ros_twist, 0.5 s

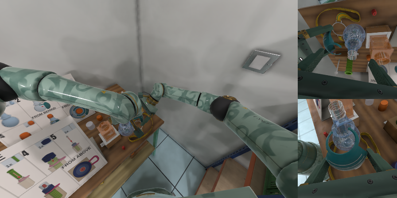R 489 10 895, -27 62 -73, 92 40 -1, 90. L 424 60 994, 45 12 -89, -28 96 -1, 110. Base. Camera 142 -10 1392, 70 -8 -71, -12 -99 0

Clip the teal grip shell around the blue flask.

right_twist: {linear: {x: 0.001, y: 0.000, z: -0.031}, angular: {x: 0.00, y: 0.00, z: 0.00}}
right_gripper: {position: 0.080}
left_twist: {linear: {x: -0.008, y: 0.005, z: -0.024}, angular: {x: 0.03, y: 0.01, z: 0.16}}
left_gripper: {position: 0.110}
cmd_vel: {linear: {x: 0.000, y: 0.000}, angular: {z: 0.000}}
